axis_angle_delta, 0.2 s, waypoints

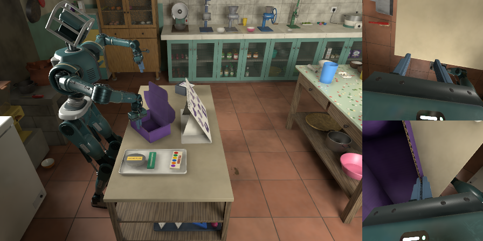R 411 -169 63, 0 -1 -100, -76 -65 0, 3. L 351 439 215, 20 -1 -98, -1 -100 0, 60. Base. Camera 734 -1469 980, -3 83 -55, 100 3 -1

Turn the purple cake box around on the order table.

right position: -1.0 0.4 -0.2; rotation: 0.00 0.00 -1.00 13.0; gripper: 0.0
left position: 0.0 0.0 0.0
base: 0.0 0.0 0.0
